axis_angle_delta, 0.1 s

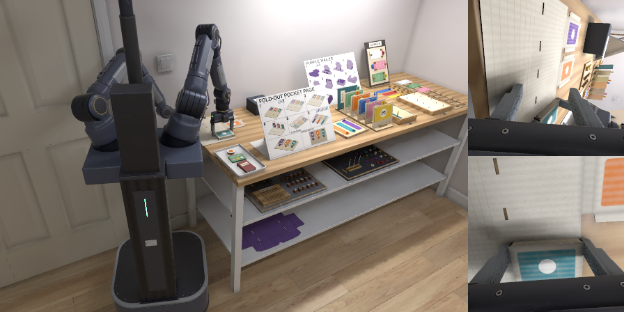R 363 -368 14, 0 0 -100, 34 -94 0, 97. L 423 -254 43, 29 -81 -50, 17 -47 87, 64. Base. Camera -1334 -166 945, 83 -13 -53, -14 -99 2

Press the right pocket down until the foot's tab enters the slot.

right position: -0.1 0.3 -0.1; rotation: 0.12 0.12 0.99 0.5; gripper: 9.4
left position: -0.1 -0.2 1.0; rotation: -0.77 0.48 0.42 0.1; gripper: 6.5
base: 0.0 0.0 0.0
